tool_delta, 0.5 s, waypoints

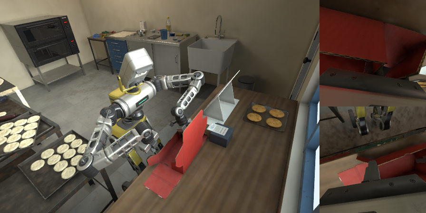R -103 755 658, 11 97 23, 59 -25 76, 0. L 136 834 804, 41 87 -29, 60 -2 80, 3. Base. Camera 865, -5 57 82, 100 9 0

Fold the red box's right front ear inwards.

R492459542504504501500 L500500500499501501497 B500500500
